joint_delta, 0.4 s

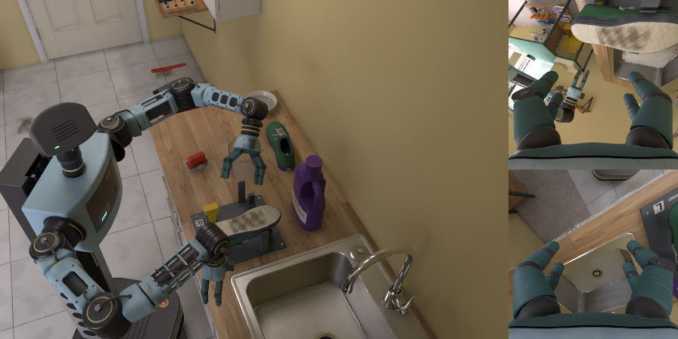R joints 97 42 -84 92 96 -102 -40, 501 -186 1096, -1 -1 -100, -1 100 -1, 93, tips 19 -54 131, 19 54 131, -19 54 131, -19 -54 131. L joints 98 52 -83 81 -42 79 56, 520 137 1194, -5 -78 -63, 90 23 -36, 96, tips 19 56 131, 19 -56 131, -19 -56 131, -19 56 131. Torso joints 738. Base. Camera 706 -830 2325, -10 66 -74, 99 16 1

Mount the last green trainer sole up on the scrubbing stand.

R500500500500500500500499t500500500i500500500m500501500r500500500 L594463422336302690401501t500500500i500500500m500500500r500500500
